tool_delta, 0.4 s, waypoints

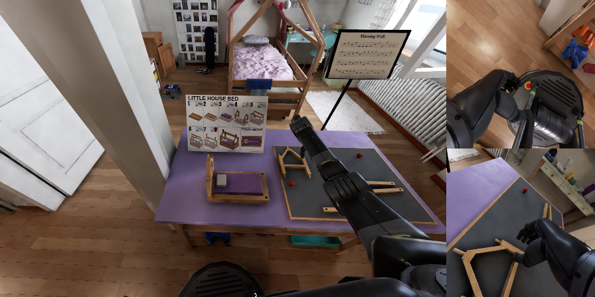R 420 612 528, 0 100 2, 100 0 -4, 31, tips 12 24 124, 21 70 126, 4 70 125, -12 70 122, -28 73 109. L -266 927 -43, 76 65 4, 62 -71 -34, 60, tips 15 -9 124, 21 -84 126, 4 -84 125, -12 -85 122, -28 -87 109. Base. Head -8 46. Camera 1437, 0 73 69, 100 0 0

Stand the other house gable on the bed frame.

R499501541500499500499t500500500i500500501m500500500r500500500l500500500 L500500500500500500501t500500500i500500500m500500500r500500500 B500500500
